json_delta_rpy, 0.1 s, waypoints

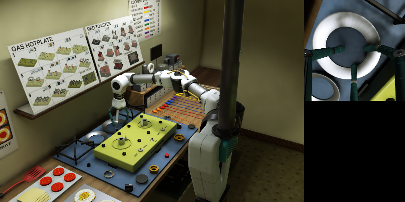R 734 -350 27, 12 0 -99, -99 -1 -12, 49, tips 0 -31 200, 27 15 199, -27 14 199. Base. Camera -216 776 914, 48 -76 -44, -85 -53 -1

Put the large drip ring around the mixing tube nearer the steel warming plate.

{"arm": {"position": {"x": -18.4, "y": -0.2, "z": -1.2}, "rotation": {"roll": 0.2, "pitch": 1.6, "yaw": 0.0}, "grip": 0.29, "thumb": {"thumb_x": 0.0, "thumb_y": -0.1, "thumb_z": 0.0}, "index": {"index_x": 0.3, "index_y": 0.9, "index_z": 0.2}, "middle": {"middle_x": -0.3, "middle_y": 1.2, "middle_z": 0.2}}, "base": {"forward": 0.0, "left": 0.3, "turn_left": 0.0}}
